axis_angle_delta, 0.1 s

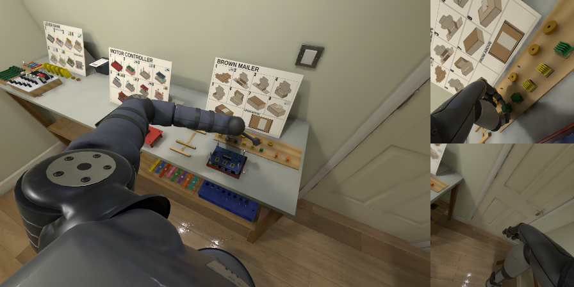R 357 -452 331, 0 0 -100, 100 0 0, 96, tips 15 -12 123, 21 106 124, 4 106 125, -13 107 122, -28 104 102. L 568 328 29, -8 35 -93, -98 -21 0, 9, tips 15 -30 124, 15 -63 125, 6 -44 75, -10 -40 66, -21 -39 60. Base. Head 38 50. Camera 110 47 622, 50 40 -77, 62 -78 0

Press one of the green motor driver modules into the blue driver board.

right position: 0.0 0.0 0.0
left position: 0.0 0.0 0.0; gripper: 0.1; thumb: 0.0 -0.6 0.0; index: 0.1 0.4 0.0; middle: 0.0 0.0 0.0; ring: 0.0 0.0 0.0; little: 0.0 0.0 -0.1
base: 0.0 0.0 0.0
head: -0.2 0.0
